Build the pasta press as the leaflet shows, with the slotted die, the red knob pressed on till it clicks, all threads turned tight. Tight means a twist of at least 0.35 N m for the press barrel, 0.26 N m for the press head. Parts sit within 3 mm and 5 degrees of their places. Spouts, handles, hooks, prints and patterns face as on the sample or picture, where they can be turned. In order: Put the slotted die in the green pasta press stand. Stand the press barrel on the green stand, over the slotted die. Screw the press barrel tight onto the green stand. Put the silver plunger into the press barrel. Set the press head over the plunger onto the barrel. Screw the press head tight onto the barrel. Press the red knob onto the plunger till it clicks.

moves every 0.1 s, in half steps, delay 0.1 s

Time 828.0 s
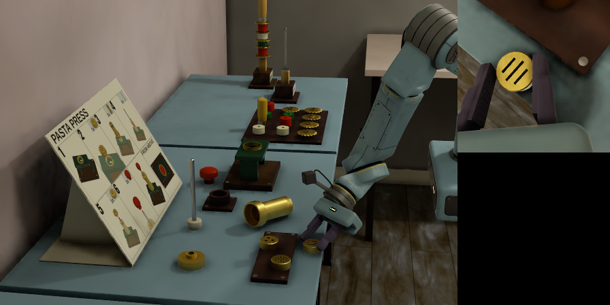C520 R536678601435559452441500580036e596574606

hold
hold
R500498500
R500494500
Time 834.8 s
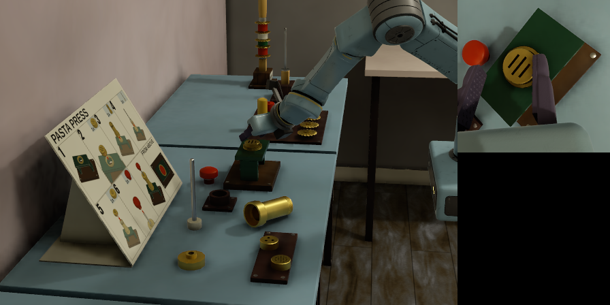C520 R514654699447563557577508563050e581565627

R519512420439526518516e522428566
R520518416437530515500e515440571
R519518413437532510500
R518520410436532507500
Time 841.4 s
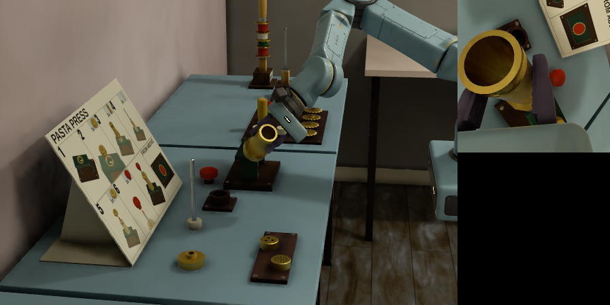C520 R509637659422556473438436546041e577580742

R487480603419558494500e559604594
R493488602423552494500e563612584
R498494586434542496500e559602565
R500500561452530498500
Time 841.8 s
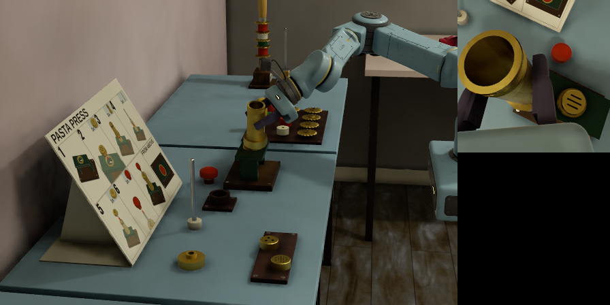C520 R507634682413545478466480592041e590602762

R502502539468518499500
R502500515484508499500
R502498504
R500498500
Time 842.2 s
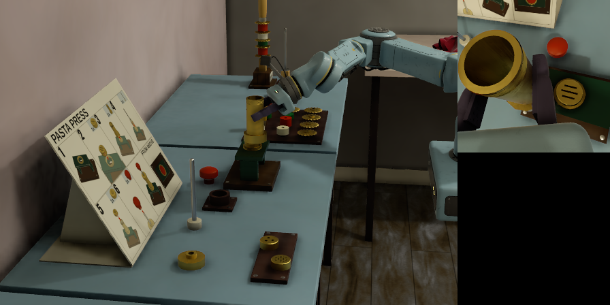C520 R507634689411541480478500598041e597614768

hold
hold
R500500507
R499502516
R497504531
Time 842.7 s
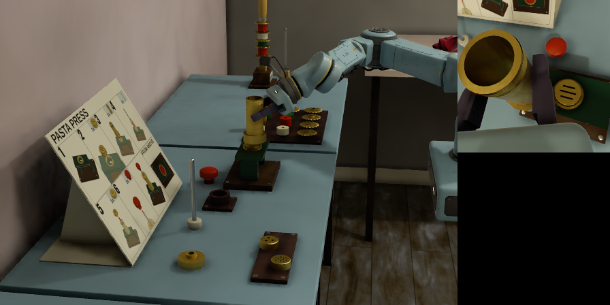C520 R507634690411541480478500598041e597614768

R495508542
R495510549e531514519
R495512546498500499500
R498514534
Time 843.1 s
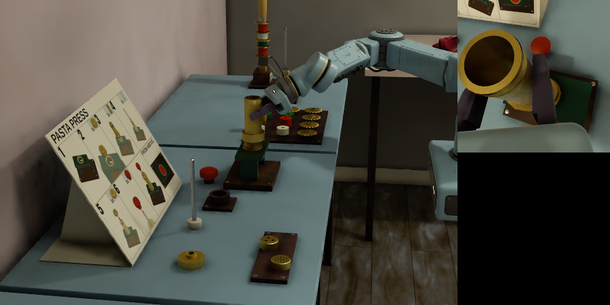C520 R506637699411541480478500598041e603616772

R499516521
R499516509
R501516503
R501514498
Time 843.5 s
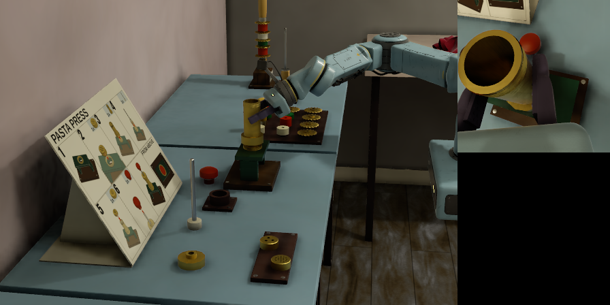C520 R505641704411541480478500598041e607619773

R501510498
R500506500
R500506500
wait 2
R502506501500510500500
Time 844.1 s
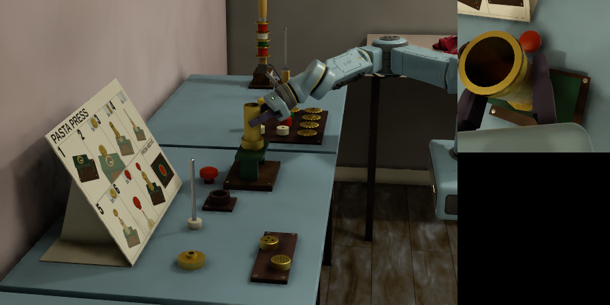C520 R506642703411541479478501597041e607621773

R503506502500522500500
R507506504501536498500e465502480
R508506505501548498500e449466475
R510506506500552500500e440442465
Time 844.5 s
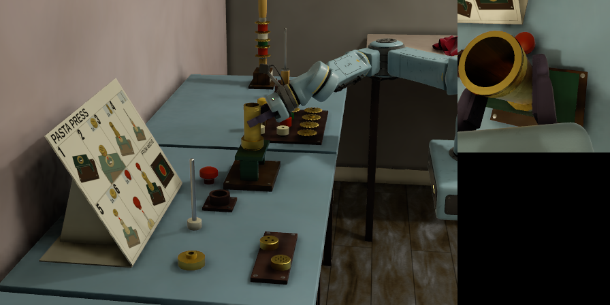C520 R506642704409541493493501600041e603622771

R510504506502550501500e437450458
R508504505501550498500e434480454
R510504504501552498500
R508504503503544499500
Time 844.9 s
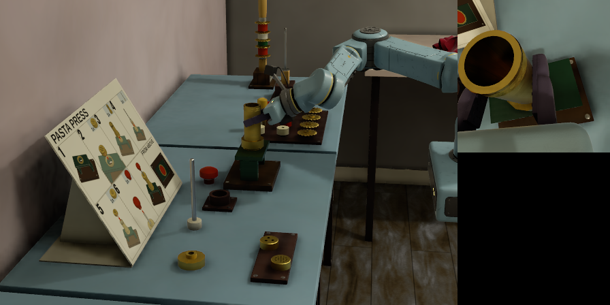C520 R508643705413542527530502595041e590614763

R506504501503532499500
R503506502503520499510e474498477
hold
R499504502
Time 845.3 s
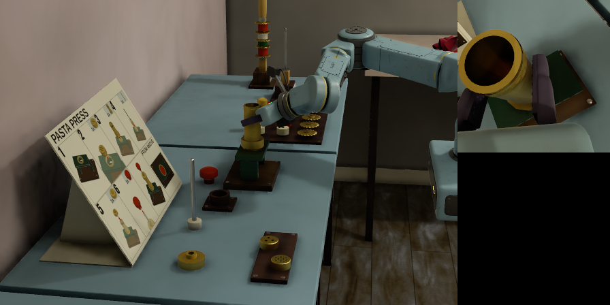C520 R510643705422542547553502585042e580612756

hold
R499500502500494500500
R498498503500484500500
R497496505498470499500
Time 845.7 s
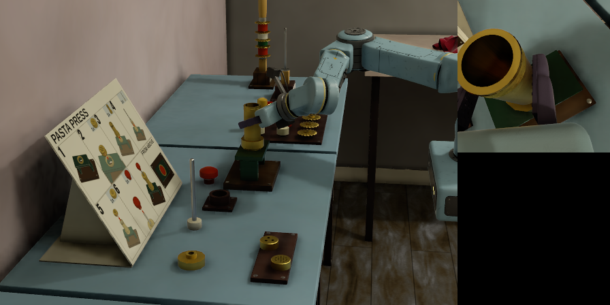C520 R510644705422542547552501585051e581612756

R493492503499458497500e561518553
R492490502499452497500e568540554
R491492499496454483500
R494492499495460466500e541458525
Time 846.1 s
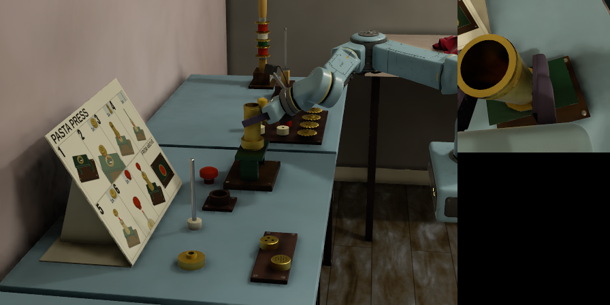C520 R508642706413543524527501596051e592617765

R495494497497464456500e524432510
R497496498499468450500
R498498496501466449500e497426486
R496500495506460449500
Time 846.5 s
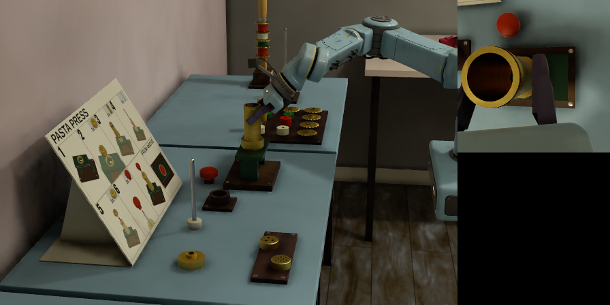C520 R507641705427568500500499600051e598604767

R495502497508454453500
R495500492512448458500
R494500491515442460500e452488460
R492502490522430462500e439498450
